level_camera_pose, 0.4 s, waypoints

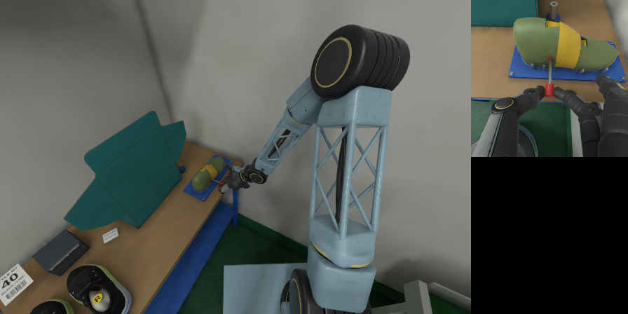R -65 750 555, -59 75 31, 47 0 88, 10, tips 0 -18 175, 30 95 176, 0 15 177, -30 97 176. Base. Camera 811, 0 71 71, 100 0 0
R484688389441575531547500588010t500500500i500500500m500500500r500500500 B500500500

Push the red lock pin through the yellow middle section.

R482687390441575531547500588000t500517492m500472486
